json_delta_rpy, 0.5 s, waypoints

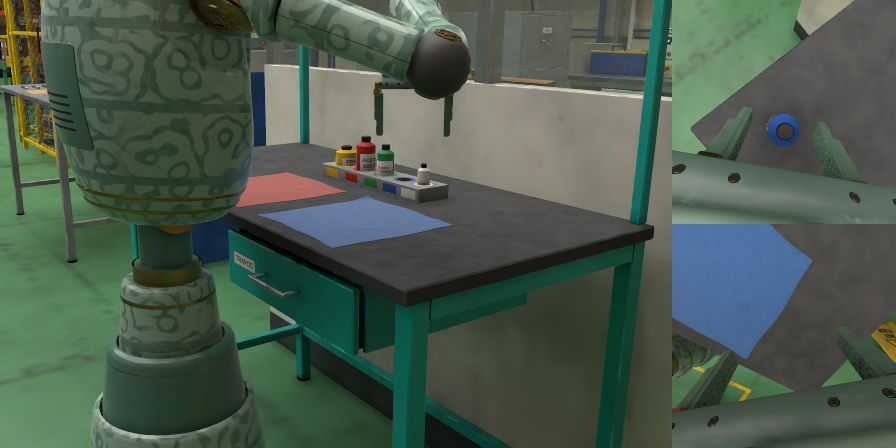R 385 -247 1060, 1 0 -100, 70 -71 1, 110. L 304 749 935, 37 28 -89, 61 -79 0, 68. Base. Camera -498 -1242 1242, 56 78 -26, 81 -58 0

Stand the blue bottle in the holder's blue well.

{"left": {"position": {"x": 5.6, "y": 5.3, "z": -24.5}, "rotation": {"roll": 0.4, "pitch": -0.3, "yaw": 0.0}, "grip": 0.26}, "base": {"forward": 0.0, "left": 0.2, "turn_left": 0.0}}
